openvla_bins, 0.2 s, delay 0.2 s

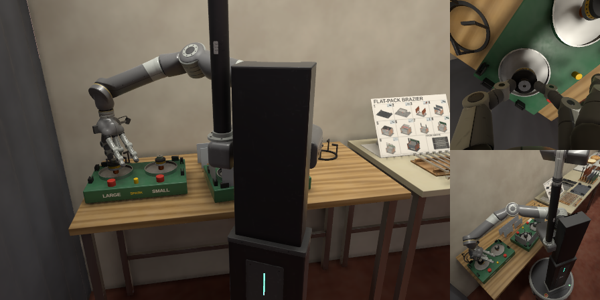R -465 31 1403, 4 93 35, 73 22 -65, 36, tips 0 -30 176, 30 124 157, 0 29 178, -30 125 157. Base. Camera 656, -3 -93 -36

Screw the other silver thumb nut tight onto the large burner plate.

128 128 128 128 128 128 44 128 132 128 128 128 128 128 124 128 128 128 128 128 128 128
